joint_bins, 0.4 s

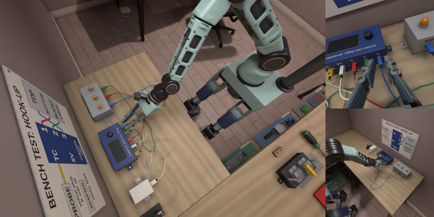R joints 42 47 33 113 6 -23 145, 676 -126 68, 77 -2 -64, -2 -100 1, 24. Torso joints 345. Camera 682 101 744, -26 -28 -93, -84 54 7

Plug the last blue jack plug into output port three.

155 90 146 167 119 131 143 101 128
